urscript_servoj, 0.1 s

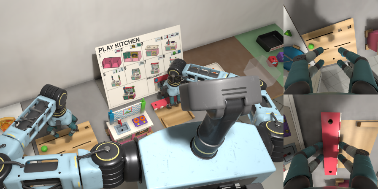R joints 67 23 -87 75 -109 79 37, 516 -95 27, 0 0 -100, -96 -27 0, 36, tips 19 -25 131, 19 27 131, -19 26 131, -19 -26 132. L joints 73 94 -84 124 85 -80 119, 352 385 138, 0 0 -100, -3 -100 0, 34, tips 19 25 131, 19 -25 131, -19 -25 131, -19 25 131. Torso joints 705. Base. Camera -221 255 1109, 58 -16 -80, -18 -98 7
servoj([1.1746, 0.3987, -1.5101, 1.3015, -1.8978, 1.3845, 0.6442]) # right
rq_move(173) # right
set_thumb([0.019, -0.025, 0.131]) # right
set_index([0.019, 0.027, 0.131]) # right
set_middle([-0.019, 0.026, 0.131]) # right
set_ring([-0.019, -0.026, 0.132]) # right
servoj([1.2741, 1.6461, -1.4653, 2.1696, 1.4787, -1.4019, 2.0697]) # left
rq_move(177) # left
set_thumb([0.019, 0.025, 0.131]) # left
set_index([0.019, -0.025, 0.131]) # left
set_middle([-0.019, -0.025, 0.131]) # left
set_ring([-0.019, 0.025, 0.131]) # left
set_torso([0.705])
set_base([0.000, 0.000, 0.0000])

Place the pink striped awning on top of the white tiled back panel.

servoj([1.1745, 0.3981, -1.5104, 1.3005, -1.8981, 1.3845, 0.6440]) # right
rq_move(213) # right
set_thumb([0.019, -0.011, 0.126]) # right
set_index([0.019, 0.003, 0.123]) # right
set_middle([-0.019, 0.004, 0.123]) # right
set_ring([-0.019, -0.004, 0.124]) # right
servoj([1.1999, 1.7231, -1.5323, 2.0620, 1.4565, -1.2555, 2.1754]) # left
set_base([0.000, 0.000, 0.0001])
